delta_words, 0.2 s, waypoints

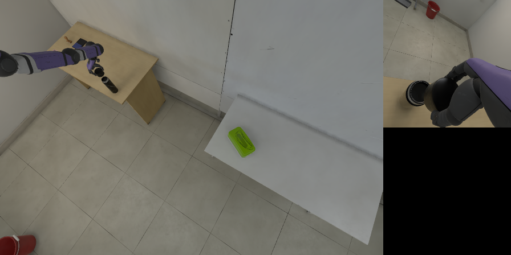R -907 1178 970, 12 99 7, -85 14 -50, 62, tips 16 6 123, 24 83 123, 7 83 123, -8 29 68, -17 31 60. Base. Camera 1440, -8 94 34, 100 8 0

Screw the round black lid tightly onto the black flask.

R right 19 down 26 near 27 ccw 1 close 15t500506499i500495500m500494499r500500498l500500502 B500500500
